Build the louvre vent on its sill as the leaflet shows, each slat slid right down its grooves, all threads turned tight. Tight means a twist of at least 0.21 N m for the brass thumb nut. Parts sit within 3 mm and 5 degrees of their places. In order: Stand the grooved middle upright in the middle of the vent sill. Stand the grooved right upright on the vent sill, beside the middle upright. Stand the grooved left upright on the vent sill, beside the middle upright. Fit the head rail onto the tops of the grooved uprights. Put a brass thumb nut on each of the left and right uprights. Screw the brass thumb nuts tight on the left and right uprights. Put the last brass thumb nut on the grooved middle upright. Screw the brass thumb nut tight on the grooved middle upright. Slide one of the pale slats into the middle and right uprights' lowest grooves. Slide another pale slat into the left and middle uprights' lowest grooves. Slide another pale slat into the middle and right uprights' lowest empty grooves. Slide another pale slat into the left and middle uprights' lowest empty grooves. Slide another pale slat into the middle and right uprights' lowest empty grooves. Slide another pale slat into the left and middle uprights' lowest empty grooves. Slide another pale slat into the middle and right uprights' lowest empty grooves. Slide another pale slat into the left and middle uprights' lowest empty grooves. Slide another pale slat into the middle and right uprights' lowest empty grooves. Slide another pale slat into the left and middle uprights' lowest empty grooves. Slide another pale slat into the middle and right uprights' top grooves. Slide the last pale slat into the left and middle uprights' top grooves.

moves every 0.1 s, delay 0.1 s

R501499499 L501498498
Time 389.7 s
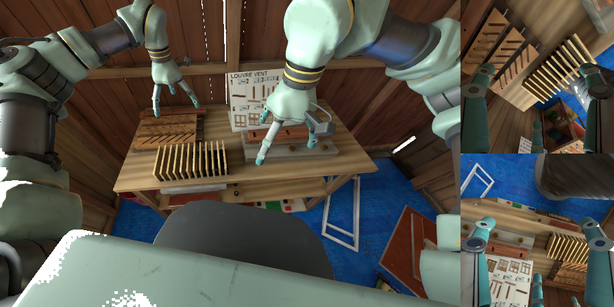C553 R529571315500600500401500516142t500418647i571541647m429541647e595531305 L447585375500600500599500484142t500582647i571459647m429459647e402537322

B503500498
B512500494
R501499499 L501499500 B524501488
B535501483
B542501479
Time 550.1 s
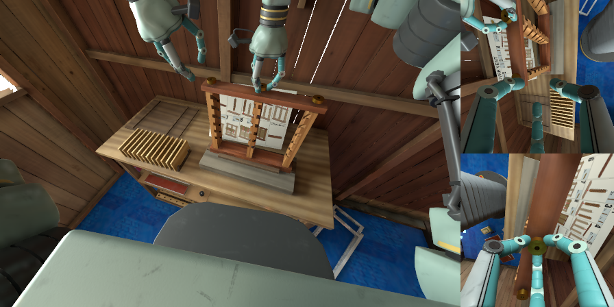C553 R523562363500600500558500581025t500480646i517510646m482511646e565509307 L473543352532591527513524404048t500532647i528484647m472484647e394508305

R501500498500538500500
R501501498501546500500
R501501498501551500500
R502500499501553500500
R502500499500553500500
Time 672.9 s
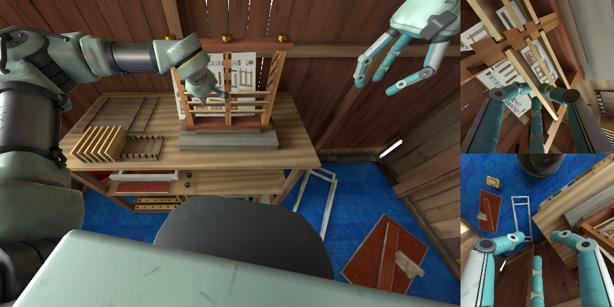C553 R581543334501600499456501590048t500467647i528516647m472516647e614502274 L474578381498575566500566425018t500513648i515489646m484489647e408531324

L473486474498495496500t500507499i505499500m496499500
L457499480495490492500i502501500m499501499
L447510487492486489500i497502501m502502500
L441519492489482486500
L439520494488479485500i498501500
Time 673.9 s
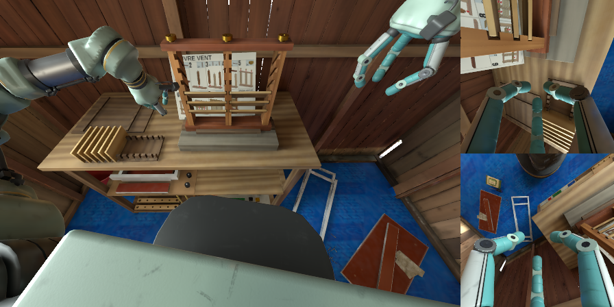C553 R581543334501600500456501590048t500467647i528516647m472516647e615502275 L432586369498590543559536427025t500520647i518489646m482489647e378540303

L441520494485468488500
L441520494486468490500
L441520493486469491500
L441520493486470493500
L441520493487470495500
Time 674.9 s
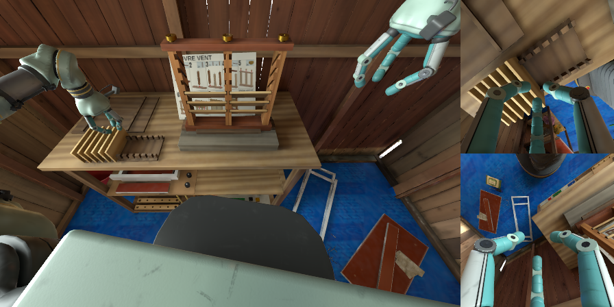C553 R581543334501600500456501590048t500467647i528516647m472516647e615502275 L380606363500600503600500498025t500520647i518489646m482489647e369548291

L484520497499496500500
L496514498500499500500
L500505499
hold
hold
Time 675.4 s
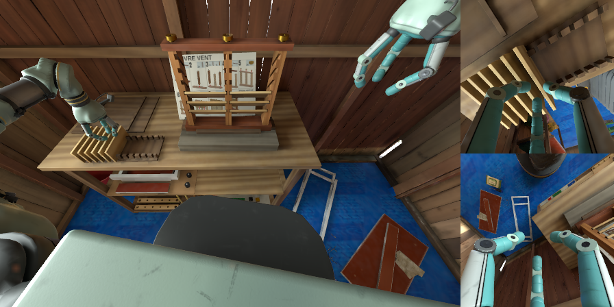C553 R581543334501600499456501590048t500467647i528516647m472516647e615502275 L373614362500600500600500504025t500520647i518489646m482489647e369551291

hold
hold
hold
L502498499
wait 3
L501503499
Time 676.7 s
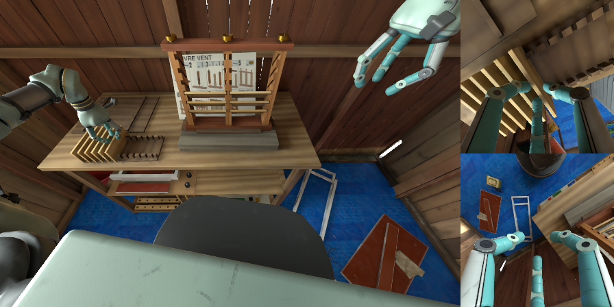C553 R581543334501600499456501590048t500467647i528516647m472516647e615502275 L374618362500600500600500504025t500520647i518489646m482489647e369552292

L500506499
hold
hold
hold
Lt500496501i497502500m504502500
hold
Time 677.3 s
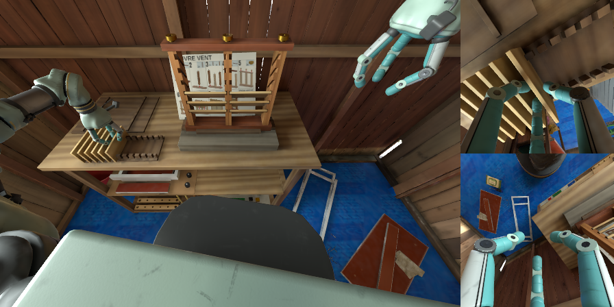C553 R581543334501600499456501590048t500467647i528516647m472516647e615502275 L374621362500600500600500504025t500520647i518489646m482489647e369553292

Lt500496501i497502500m504502500
Lt500495500i497502500
Lt500494500m502501500
Lt500493499
Lt500492498m501501499
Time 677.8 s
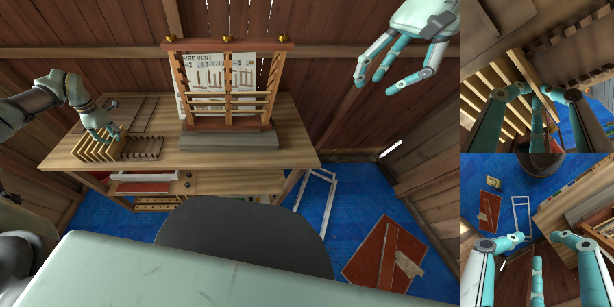C553 R581543334501600499456501590048t500467647i528516647m472516647e615502275 L373621362500600500600500504015t500514648i514492647m486491647e369553292

Lt500491497i498502500m501503499
Lt500489495i498504499m502504498
Lt500488493i497506498m502507497
Lt500488493i497508497m502508497
Lt500488493i497509497m503509497
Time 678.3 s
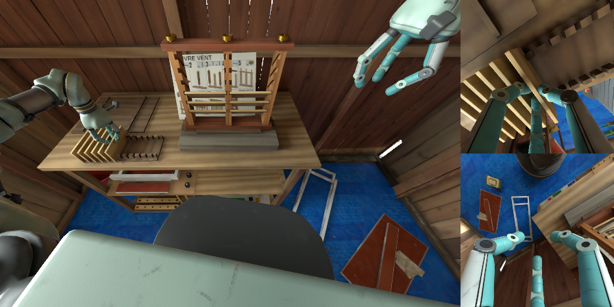C553 R581543334501600499456501590048t500467647i528516647m472516647e615502275 L373621362500600500600500504013t500509648i514490647m486490647e369553292

hold
L501496499
L501486499
L502475499
L507463498501501501500
L515458497501502501500
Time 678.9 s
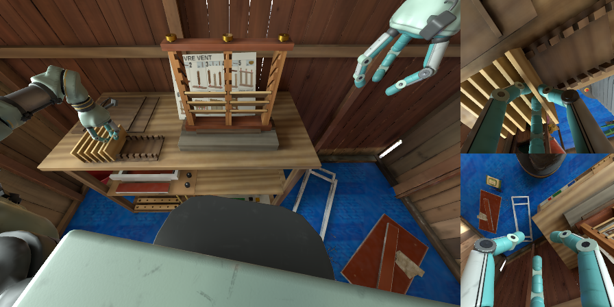C553 R581543334501600499456501590048t500467647i528516647m472516647e615502275 L374617362500600500600500504012t500510647i513491647m486491647e369552291

L531459495503506501500
L545463494505509500500
L555467492507513501500
L558468492508515501500
L559468491508517501500
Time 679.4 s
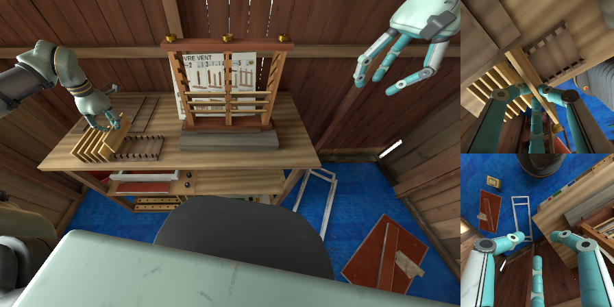C553 R581543334501600499456501590048t500467647i528516647m472516647e615502275 L388601361499600506600501494012t500510647i513491647m486491647e368547290

L559468492509518502500
L559469491509520503500
L559469492510520504500
L559469491511521504500
L559469492511522505500
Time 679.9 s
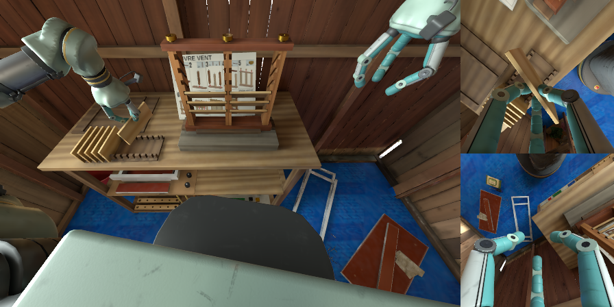C553 R581543334501600499456501590048t500467647i528516647m472516647e615502275 L413588358498598520594508467012t500510647i513491647m486491647e370543293

L559470493512522506500
L560471494511522507500
L560472496512522508500
L561474497512522509500
L561476499512522510500
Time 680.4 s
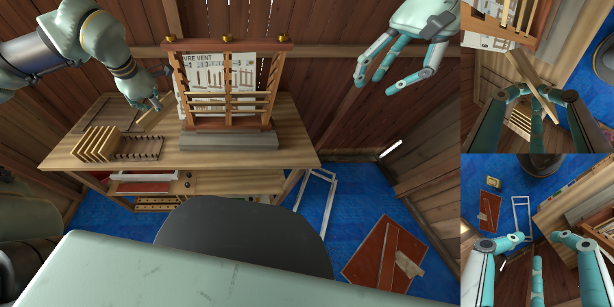C553 R581543334501600499456501590048t500467647i528516647m472516647e614502275 L437576356499593536579523443012t500510647i513491647m486491647e379535304

L562478500511521510500
L562479503511520511500
L563480504512520511500
L563481506512519512500
L562481506511518512500
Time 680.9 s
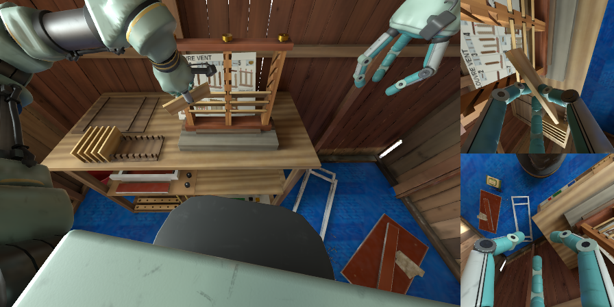C553 R581543334501600499456501590048t500467647i528516647m472516647e614502275 L467565358499584554548548426012t500510647i513491647m486491647e399524317

L562482506510516512500
L562482506510515512500
L562482506510514512500
L562482507509513511500e563484506
L560483506508511510500e560488503
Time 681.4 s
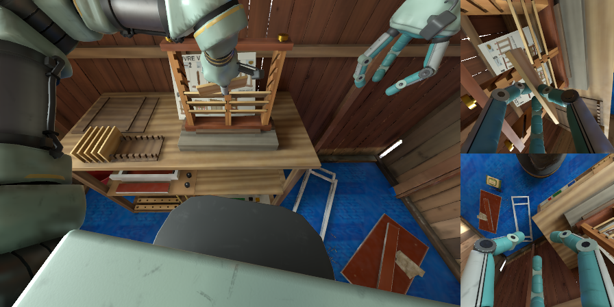C553 R581543334501600499456501590048t500467647i528516647m472516647e614502275 L495557362498574567518566427012t500510647i513491647m486491647e426511324

L555485507506509508500
L540492508505506505500
L523499510503503503500
L508503507
hold
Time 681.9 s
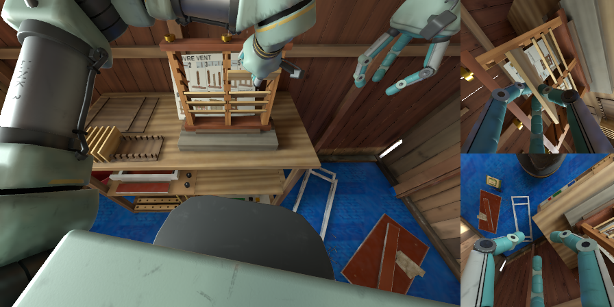C553 R581543334500600500456501590048t500467647i528516647m472516647e614502275 L516552365498568573501573432012t500510647i513491647m486491647e447507324

hold
hold
hold
hold
hold
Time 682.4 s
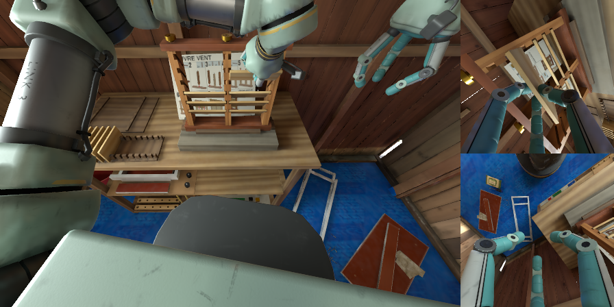C553 R581543334501600500456501590048t500467647i528516647m472516647e614502275 L518553367498568574501574432012t500510647i513491647m486491647e449508324

L498499499
L497499499
L497499499
hold
hold
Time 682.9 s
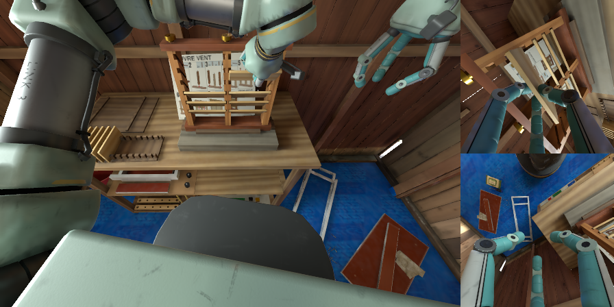C553 R581543334500600500456501590048t500467647i528516647m472516647e614502275 L517553367499568574501574432012t500510647i513491647m486491647e448508324

hold
L498501504499500499500
L497504508498500499500
L497507511498500499500
L498508511
L498509510
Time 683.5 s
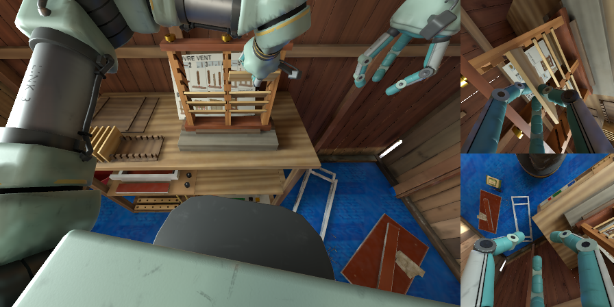C553 R581543334500600500456501590048t500467647i528516647m472516647e614502275 L517555370499569572501572431012t500510647i513491647m486491647e447510325

L499510509
L499513511e501508504
L499516513e501509504
L498518516
L498519517
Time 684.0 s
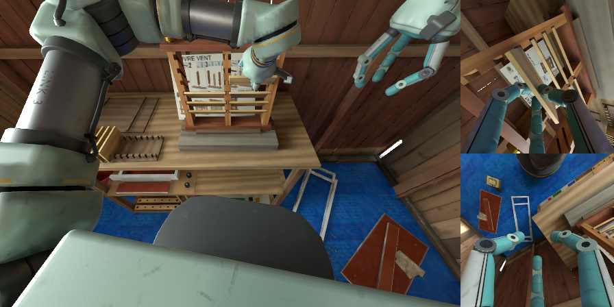C553 R581543334500600500456501590048t500467647i528516647m472516647e614502275 L517562376499569572501572431012t500510647i513491647m486491647e448513327

L498517517
L498515515
L498509510
hold
hold
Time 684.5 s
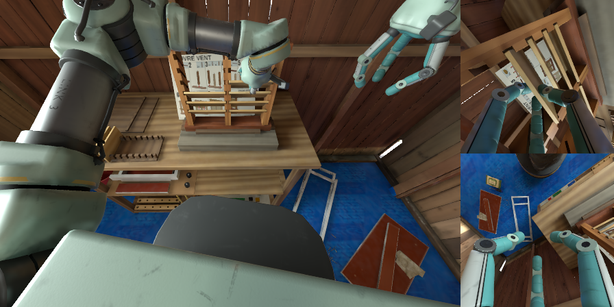C553 R581543334500600499456501590048t500467647i528516647m472516647e614502274 L517569382499569572501572431012t500510647i513491647m486491647e448519329

hold
L499499499t500491495i497505498m503505498
L499500500t500497498i499502499m501502499
Lt500501500i501500500m499500500
L499498498t500502500i502499500m498499500
L499490490t500503500i503499500m497499500
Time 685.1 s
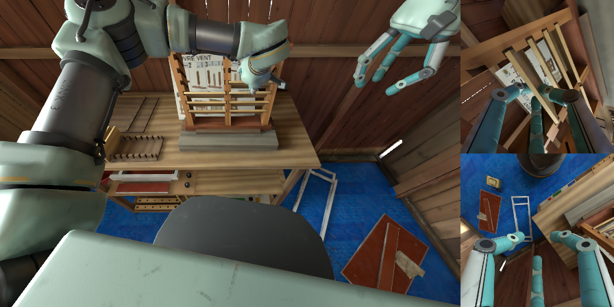C553 R581543334500600500456501590048t500467647i528516647m472516647e614502275 L517569383499569572501572431014t500511647i514490647m486490647e448519329

L497482481499500499500t500504500i504498500m496498500
L485480475499499498500t500509500i507498500m493498500
L470486475498498497500i504500500m496499500
L453499482496495495500t500504499i500501499m500501500
L443510489494492492500m502502500e446514500
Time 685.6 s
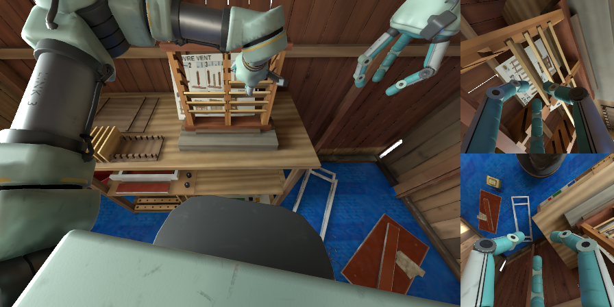C553 R581543334500600500456501590048t500467647i528516647m472516647e614502275 L513564376500570572503571430028t500520647i520488647m480488647e443514327

L437517494492489490500i498501500e441522499
L437518496491487489500i499501500e441526496
L437518495491486489500
L437518494491485488500
L437517494490484488500
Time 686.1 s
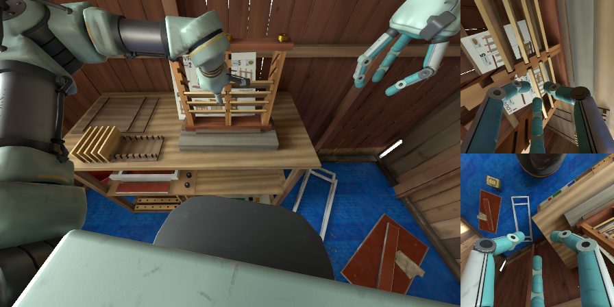C553 R581543334501600499456501590048t500467647i528516647m472516647e614502274 L484571372500578562527560425025t500520646i518489647m482489647e417522325

L437518495489483488500
L437517496489482489500
L437518496489481489500
L438517495489479489500
L438518495488479489500
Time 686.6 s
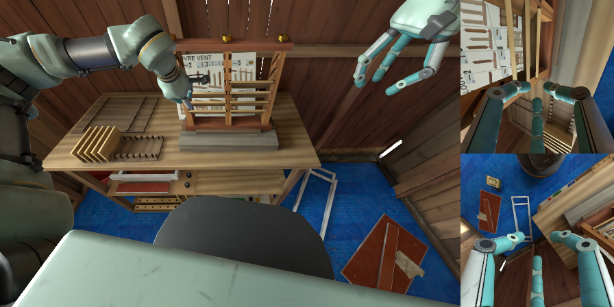C553 R581543334501600500456501590048t500467647i528516647m472516647e614502275 L456580369500587549557540428025t500520646i518489647m482489647e393532315

L438518495488478490500
L438518495488478491500
L438518495488478492500
L438518495488478493500
L438518495489478494500
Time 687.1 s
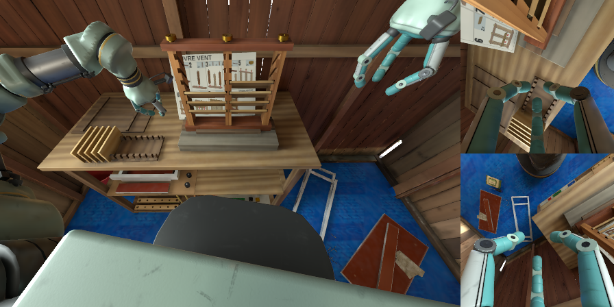C553 R581543334501600500456501590048t500467647i528516647m472516647e615502275 L431588367500594533581519445025t500520646i518489647m482489647e377540302

L438517495489479495500
L438518495489479496500
L438518495490480497500
L439518495490480497500
L439518495491481498500
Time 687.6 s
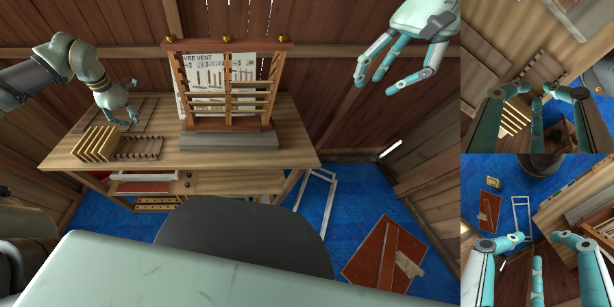C553 R581543334501600500456501590048t500467647i528516647m472516647e615502275 L400598365500599515597503475025t500520646i518489647m482489647e370544293

L439517495492483499500
L439517494492485500500
L442518494493487500500
L447519495495489500500
L464520497497493500500
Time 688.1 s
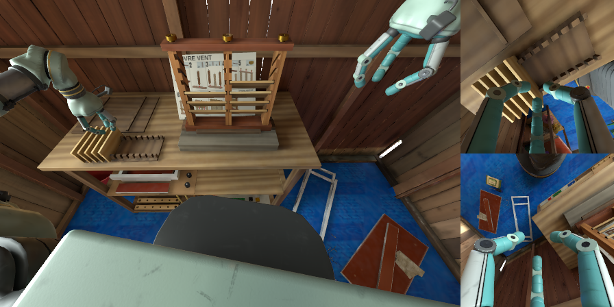C553 R581543334501600500456501590048t500467647i528516647m472516647e615502275 L373607362501600502600499499025t500520646i518489647m482489647e368547290

L481520498
L496514498500499501500
hold
hold
L501498499
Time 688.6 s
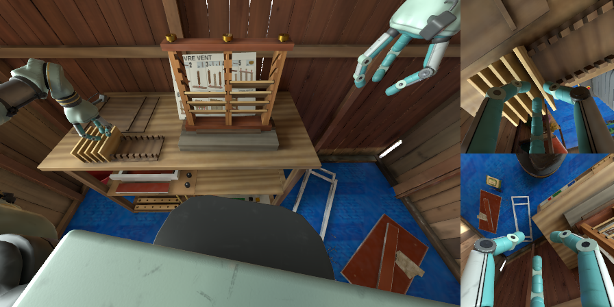C553 R581543334501600499456501590048t500467647i528516647m472516647e615502275 L366614361501600500600499504025t500520646i518489647m482489647e368550290

hold
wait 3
L503498499
hold
hold
hold
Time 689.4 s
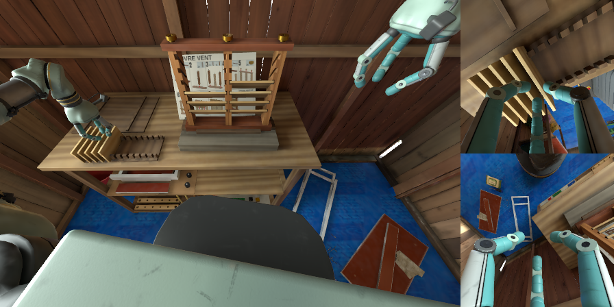C553 R581543334501600499456501590048t500467647i528516647m472516647e615502275 L367614362500600501600500504025t500520646i518489647m482489647e368550291

L501506499
L501513499499500501500
L501518499
L501516499
L501510499
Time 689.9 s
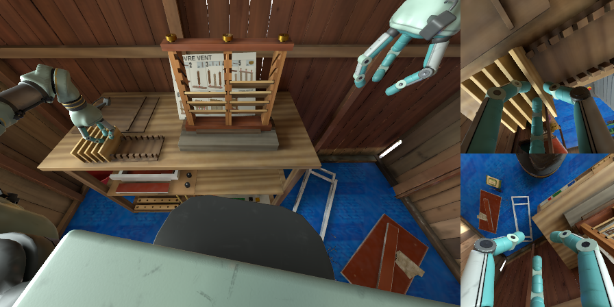C553 R581543334501600499456501590048t500467647i528516647m472516647e615502275 L367619362500600500600500504025t500520646i518489647m482489647e369551291

hold
hold
hold
Lt500496501i497502500m503502500
hold
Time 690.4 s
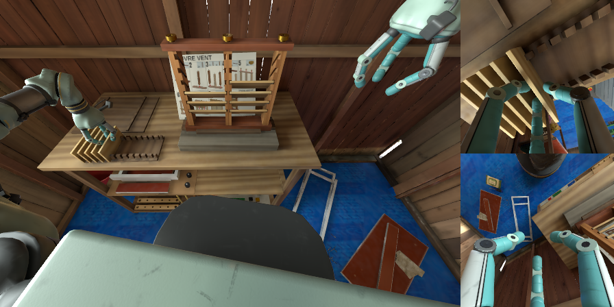C553 R581543334501600499456501590048t500467647i528516647m472516647e615502275 L367621362500600500600500504025t500520646i518489647m482489647e369552292

Lt500496501i496502500m504502500
Lt500496501i497502500m503502500
Lt500495500
Lt500494499
Lt500493499
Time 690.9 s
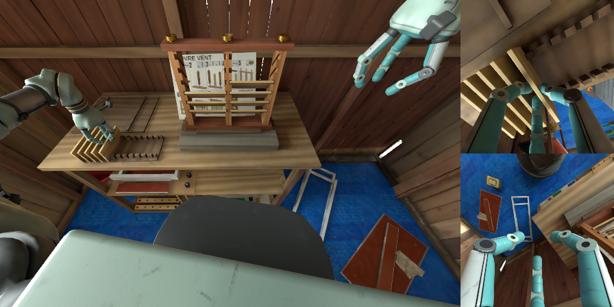C553 R581543334501600499456501590048t500467647i528516647m472516647e615502275 L367621362500600500600500504015t500514648i514492647m486492647e369552292

Lt500493498m501502499
Lt500492498i499503499m502503499
Lt500490495i498504498m502505498
Lt500488495i498506498m502506498
Lt500487493i498507497m502508497
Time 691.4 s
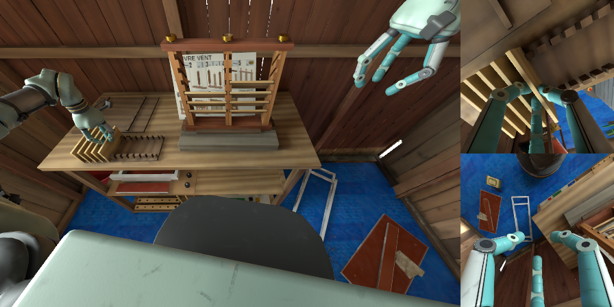C553 R581543334501600499456501590048t500467647i528516647m472516647e615502275 L367621362500600500600500504013t500510648i514490647m486490647e369552292

Li497509497m503509497
L501497499
L501487498
L502474498
L507462498501501500500
L515456497502503500500
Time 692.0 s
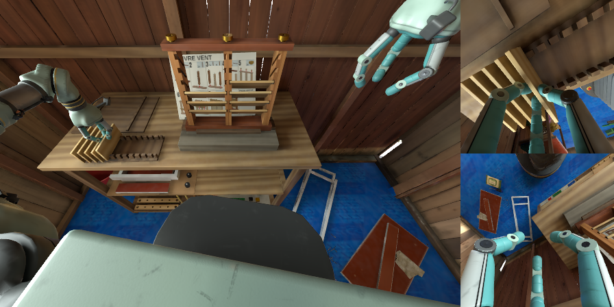C553 R581543334501600499456501590048t500467647i528516647m472516647e615502275 L367616361500600500600500504012t500510648i513491647m487491647e369551291

L530455495504508500500
L542457492506513501500
L552459490509518501500
L555460489510522502500
L555461489512524503500
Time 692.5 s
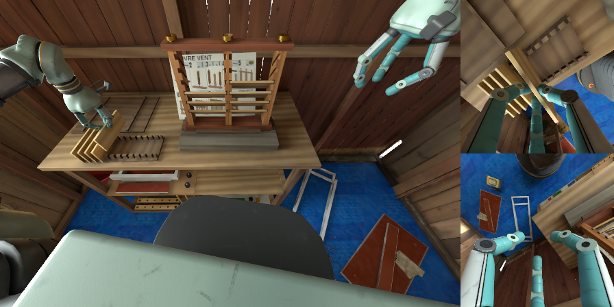C553 R581543334501600499456501590048t500467647i528516647m472516647e615502275 L383597360499600509599502487012t500510648i513491647m487491647e366545287

L555461490513526504500
L555462490513527505500
L556462491514528506500
L557464493514528508500
L559465495515528510500
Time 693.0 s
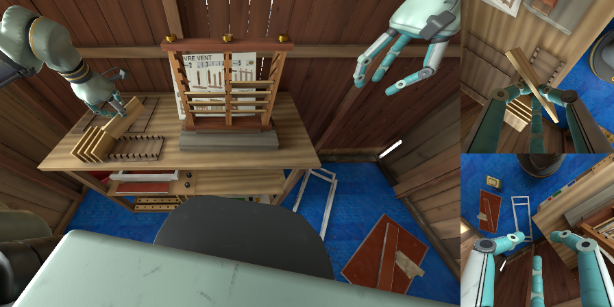C553 R581543334501600499456501590048t500467647i528516647m472516647e615502275 L407581357499596530585516450012t500510648i513491647m487491647e365542285

L560467497515528512500e516481523
L560468499515528513500e520477526
L560470502515527514500
L561472503514526514500
L562475506514524515500
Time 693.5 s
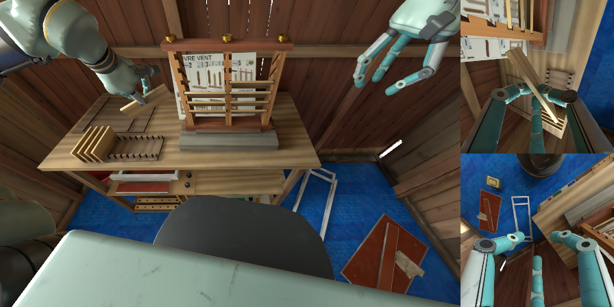C553 R581543334501600499456501590048t500467647i528516647m472516647e614502275 L433567357498586551552545427012t500510648i513491647m487491647e372533294

L562476507513522515500
L563477509513520515500
L562477509512518515500
L560478509510515513500
L555479508509512511500
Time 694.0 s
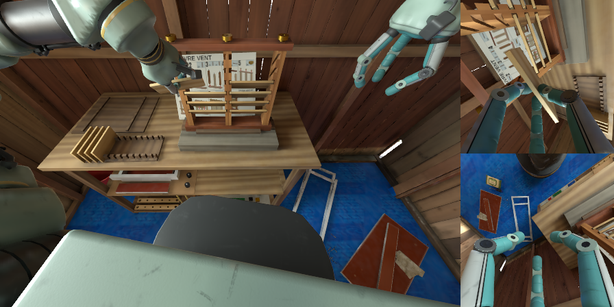C553 R581543334501600499456501590048t500467647i528516647m472516647e614502275 L461556362498574567514567427012t500510648i513491647m487491647e391520310

L541488509506508508500
L525497510504505504500
L510502508
hold
hold
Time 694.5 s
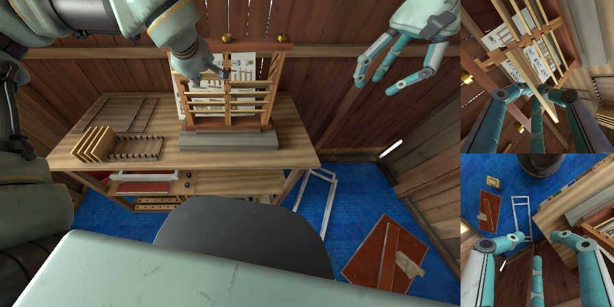C553 R581543334501600500456501590048t500467647i528516647m472516647e614502275 L475553366499569572501572431012t500510648i513491647m487491647e406513317

hold
hold
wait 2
L499499499
L498499498
L498499498
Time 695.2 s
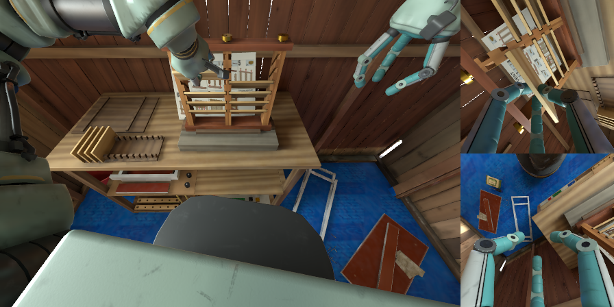C553 R581543334501600500456501590048t500467647i528516647m472516647e614502275 L475553367499569573501573431012t500510648i513491647m487491647e406514317

hold
hold
hold
L501501504498499501500
L501504509497499502500
L501507511497499502500
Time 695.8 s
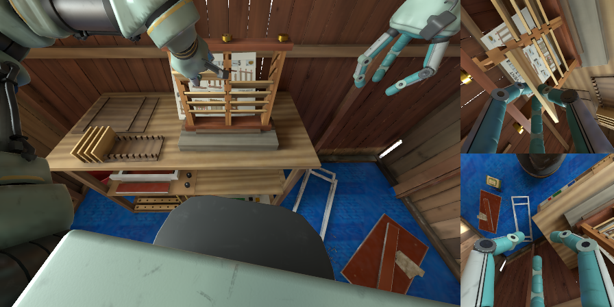C553 R581543334501600500456501590048t500467647i528516647m472516647e614502275 L475553367499569572501572431012t500510648i513491647m487491647e406514317

L501508510498499501500
L500509509
L500510510
L499513511
L499516513
